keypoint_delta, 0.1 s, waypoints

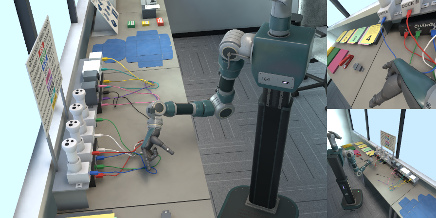R -70 1076 1190, 51 49 -70, -85 40 -34, 69, tips 15 -12 123, 15 101 125, 7 43 74, -10 40 66, -22 39 59. Base. Camera 1168, -3 57 82, 100 5 0

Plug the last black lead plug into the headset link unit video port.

R493501582491520505494501502t500500500i500504498m500500500r500501500l500500499 B500500500
